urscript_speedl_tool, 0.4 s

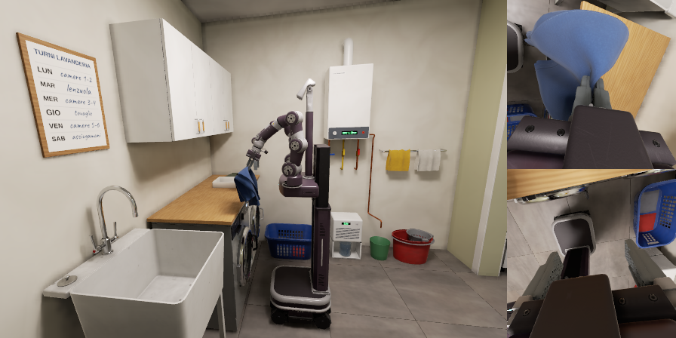R 13 360 1879, -1 100 0, 15 0 99, 94. L -49 296 1525, -44 89 -12, -89 -43 11, 7. Base. Camera 1484, -1 19 98, 100 3 0

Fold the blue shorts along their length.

speedl(in_tool([0.003, 0.000, 0.001, 0.00, 0.00, 0.00]), a=5) # right
rq_move(0) # right
speedl(in_tool([0.000, 0.002, 0.002, 0.00, 0.00, 0.00]), a=5) # left
rq_move(242) # left
set_base([0.000, 0.000, 0.000])
